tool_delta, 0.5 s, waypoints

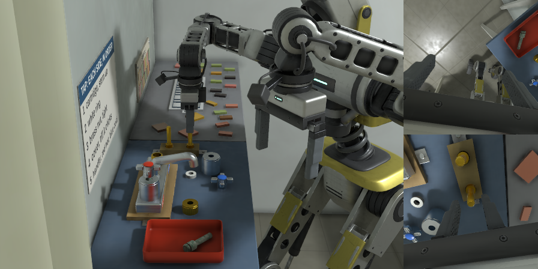R -32 638 1384, 0 100 1, 2 -1 100, 35. L 139 411 773, 0 100 0, -56 0 83, 110. Base. Camera 728, 0 43 90, 100 0 0

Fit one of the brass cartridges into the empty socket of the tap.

R500500530500500500500 L500500500 B500500500
